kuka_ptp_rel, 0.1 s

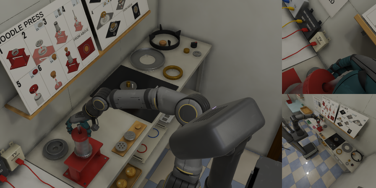R joints -93 -28 -94 110 -23 35 -10, 499 -48 225, -1 0 -100, 96 26 -1, 60, tips 13 4 105, 18 76 105, 3 76 105. Torso joints 536. Base. Camera -104 538 1186, 36 -63 -69, -87 -50 0

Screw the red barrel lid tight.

PTP_REL {A1 -7.92, A2 4.78, A3 -7.35, A4 0.34, A5 -4.24, A6 0.84, A7 15.18}
GRIP(45.2)
